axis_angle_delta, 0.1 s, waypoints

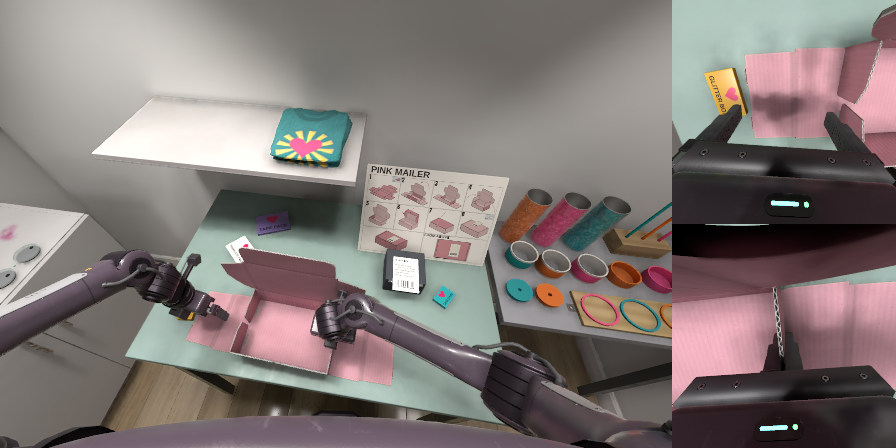R 381 11 16, 18 -3 -98, -19 -98 0, 3. L 418 367 79, 12 -8 -99, -29 -96 5, 110. Base. Camera 124 5 836, 62 1 -78, 2 -100 0

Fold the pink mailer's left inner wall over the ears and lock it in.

right position: 0.1 -0.3 -1.3; rotation: 0.61 0.26 -0.75 0.9; gripper: 0.0
left position: 0.2 -0.1 -3.6; rotation: 0.34 0.94 -0.04 8.2
base: 0.0 0.0 0.0
